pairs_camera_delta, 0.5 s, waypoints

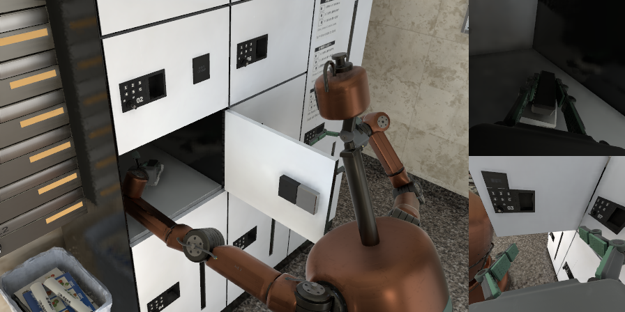R 327 7 1713, -83 52 -22, -56 -70 44, 138. L -332 39 1853, 4 -21 98, 100 5 -3, 39. Camera 1896, 2 -84 -54

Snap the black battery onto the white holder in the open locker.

R: position x=+0 y=+0 z=+1 | L: position x=-1 y=+9 z=+6 rotation rx=-0.4 ry=+0.0 rz=+0.1 grip=-38
